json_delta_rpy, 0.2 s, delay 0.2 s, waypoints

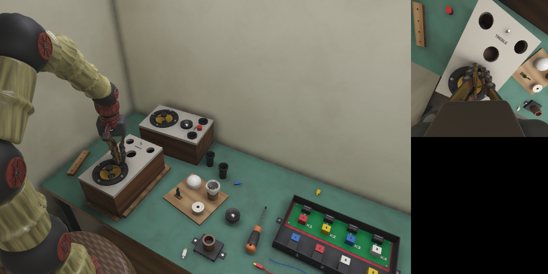R 443 267 155, 0 0 -100, 65 -76 0, 8. Base. Camera -30 -477 954, 61 45 -65, 59 -81 0

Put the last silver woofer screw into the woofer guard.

{"arm": {"position": {"x": 0.9, "y": -6.0, "z": -0.8}, "rotation": {"roll": -0.2, "pitch": 0.1, "yaw": -55.0}, "grip": 0.00}, "base": {"forward": -0.1, "left": -0.1, "turn_left": 0.0}}
